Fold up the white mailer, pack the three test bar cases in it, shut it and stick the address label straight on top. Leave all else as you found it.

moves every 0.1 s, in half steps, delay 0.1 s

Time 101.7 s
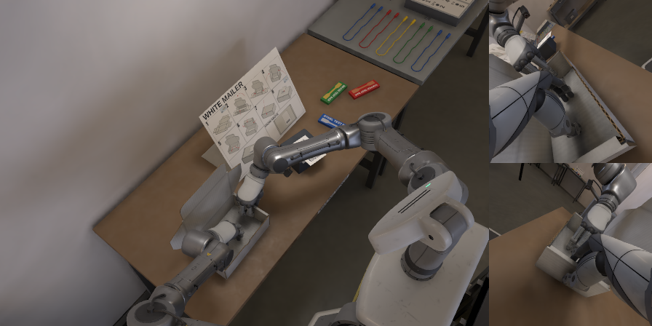C555 R485836433495600495440493421003t516537635i524557633m504556633r489547560e586781469 L465841405493599508435501424058t513485634i526410635m507411635r489456570e436742312

R498516499510500490500t505543478m503486492
R498518499510502490500t505543478
R500518500509502492500t505543477
R501518498505500494500t505543478m499488493
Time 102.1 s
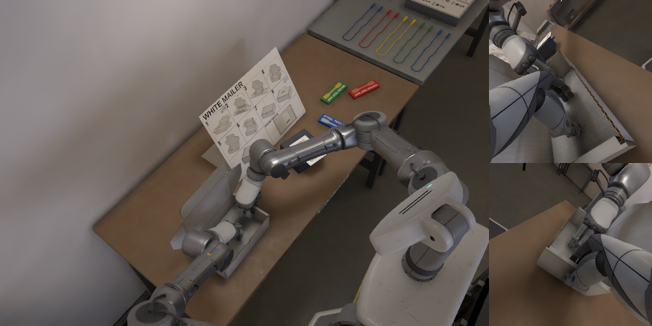C555 R485836433501600503439504421003t516537635i524556633m507556632r489547560e582779469 L465841405493599508435502424058t513485634i526410635m507411635r489456570e436742312

R503518500t505543477i497487494
Rt505543478
Rt506543478m496488494
R503520500t505539481i499488495m496490495
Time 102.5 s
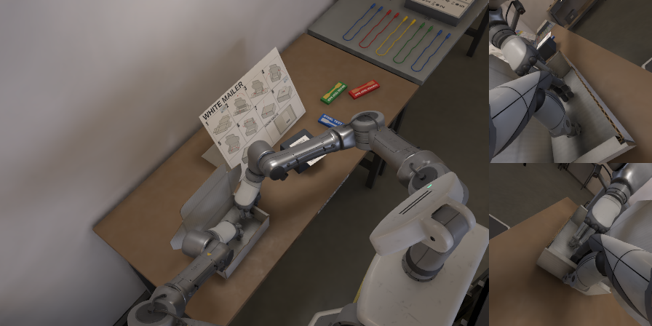C555 R485837433503600506439507421003t516537635i523556633m509557632r489547560e581779469 L465841405493599508435501424058t513485634i526410635m507411635r489456570e436742312

R503526500t504533485i500491496m498492496
R503532500t503529488i500493497m500493497
R503532500t503527490i499494498m500495498
Rt503525491i499496499m500496499
